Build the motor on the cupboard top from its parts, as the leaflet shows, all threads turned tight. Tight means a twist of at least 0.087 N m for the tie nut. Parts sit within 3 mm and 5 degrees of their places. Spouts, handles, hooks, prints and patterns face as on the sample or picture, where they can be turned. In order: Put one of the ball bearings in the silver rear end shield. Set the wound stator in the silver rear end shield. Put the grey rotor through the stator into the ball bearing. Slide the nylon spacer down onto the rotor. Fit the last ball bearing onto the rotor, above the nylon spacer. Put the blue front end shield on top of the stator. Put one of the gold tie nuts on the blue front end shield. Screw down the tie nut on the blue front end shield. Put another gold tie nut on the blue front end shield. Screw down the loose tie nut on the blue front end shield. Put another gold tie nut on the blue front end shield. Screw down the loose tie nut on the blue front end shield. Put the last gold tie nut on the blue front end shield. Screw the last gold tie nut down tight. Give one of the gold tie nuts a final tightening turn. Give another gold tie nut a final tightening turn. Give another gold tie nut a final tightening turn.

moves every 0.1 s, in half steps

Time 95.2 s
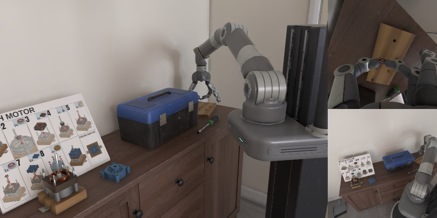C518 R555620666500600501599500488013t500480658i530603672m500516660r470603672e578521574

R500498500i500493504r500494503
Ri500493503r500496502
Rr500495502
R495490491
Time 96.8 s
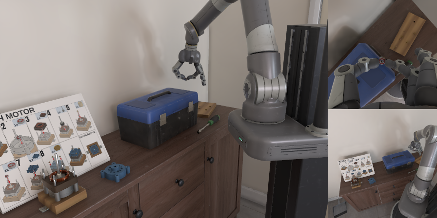C518 R527577622486593534599512508013t500480658i530595676m500516660r470595676e579471524

R448440416521488512500
R448444416517486510500
R447448414511486509500
R445456412503486508500
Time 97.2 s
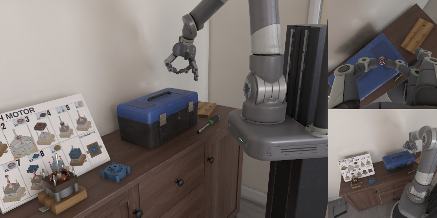C518 R515565602475587543596518519013t500480658i530595676m500516660r470595676e579464499

R443462410499486506500
R441470409498484504500
R437478407496484504500
R438488405494484503500e499502450
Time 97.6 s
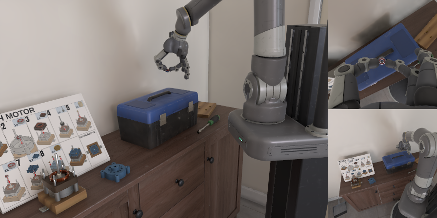C518 R501559581468586539593521530013t500480658i530595676m500516660r470595676e580463483

R438496405494484503500
R438500405493484505500
R438500405493482505500
R440502405494482503500
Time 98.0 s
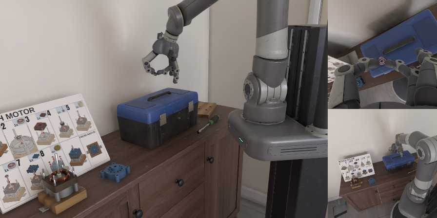C518 R487559560461587531588525541013t500480658i530595676m500516660r470595676e581464475

R438502405494484503500
R438500405493484505500
R438498405493482505500
R438500405494482503500
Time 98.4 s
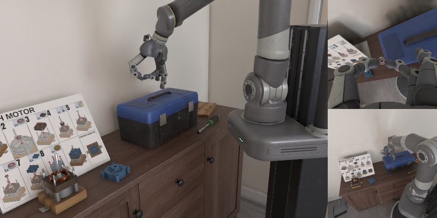C518 R473559538455587522581529550013t500480658i530595676m500516660r470595676e582464472

R438502405492484501500
R438504405492484501500e488498515
R438506405492484501500
R441510411492486495500
